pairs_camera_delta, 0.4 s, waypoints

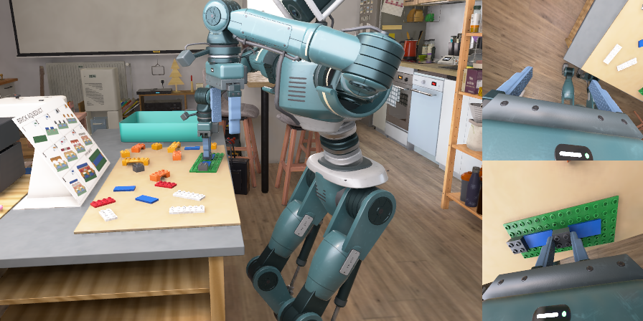R -125 -30 1628, 2 96 29, 9 -29 95, 30. L -33 -80 910, 1 96 29, -34 -27 90, 110. Base. Camera 487, -2 -96 -29

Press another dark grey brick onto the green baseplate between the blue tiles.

R: position x=+0 y=+8 z=-1 rotation rx=-0.1 ry=+0.3 rz=+0.3 grip=-30 | L: position x=+0 y=+0 z=+0 rotation rx=-0.3 ry=+0.1 rz=-0.4 | base forward=+0 left=+0 turn_left=+0.0
